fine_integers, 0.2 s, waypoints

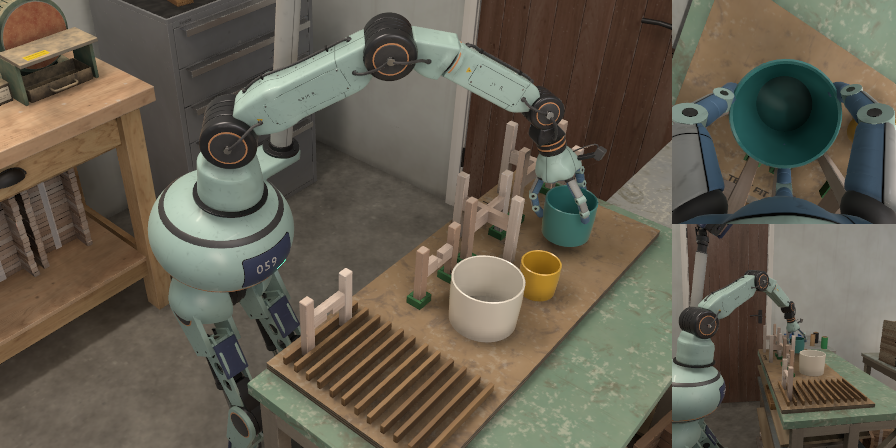R 536 473 124, 33 18 -93, 2 -98 -19, 107, tips 0 -60 148, 54 31 148, -54 31 148. Base. Camera 1064 -888 1118, -53 59 -61, 75 66 -1
53625,47274,12403,-29116,181,-4978,10683,0,-6023,14758,5357,3142,14781,-5361,3097,14751,0,0,0

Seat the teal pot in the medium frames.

53525,47223,14206,-29109,176,-4993,9207,0,-3910,14687,1958,1153,14392,-1888,1148,14257,6,3,0
